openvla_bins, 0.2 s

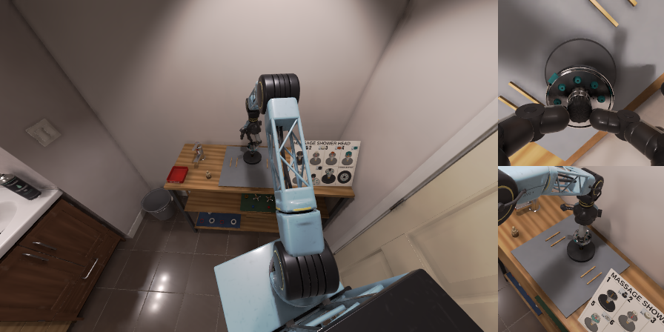R 26 -163 1167, 0 68 73, -57 -60 56, 19, tips 0 -24 158, 30 95 176, 0 19 159, -30 94 176. Camera 909, 0 -68 -73

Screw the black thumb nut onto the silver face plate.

129 128 128 128 179 183 7 128 128 128 128 128 128 128 128 128 128 128 128
